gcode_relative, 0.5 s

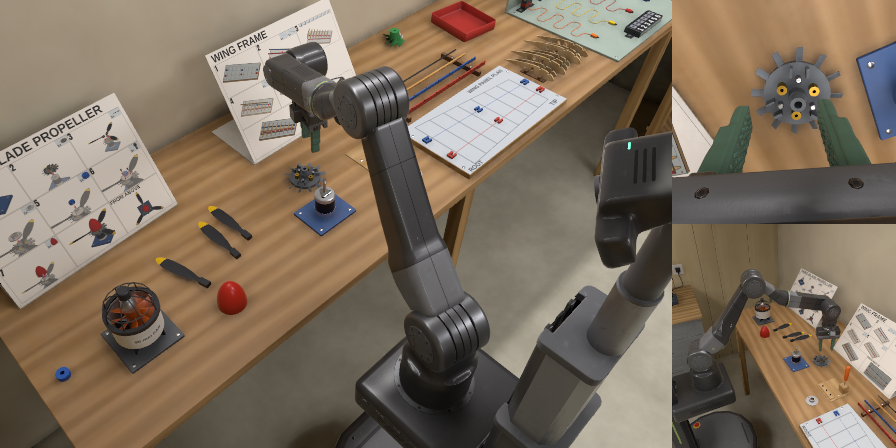R 649 -200 110, 0 0 -100, -94 33 0, 50. Base. Camera -211 548 1068, 48 -47 -75, -70 -72 0

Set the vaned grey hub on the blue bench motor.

G91 G1 X-4.7 Y25.7 Z-59.1
